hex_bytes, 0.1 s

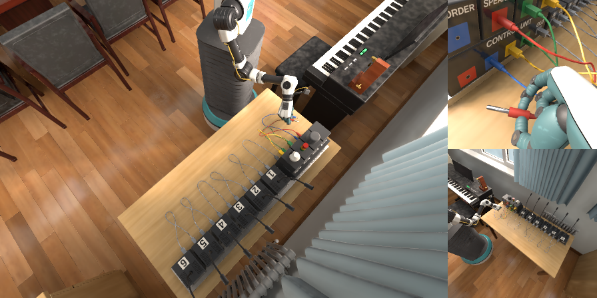R 395 1143 601, 39 90 -19, -44 0 -90, 1, tips 16 34 107, 21 55 109, 6 45 63, -10 43 56, -22 42 51. Base. Camera 1199, 0 94 35, 100 0 0

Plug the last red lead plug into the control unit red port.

83880C86D76C7FC917FFF800800800800800800800800800800800800800800800800800800
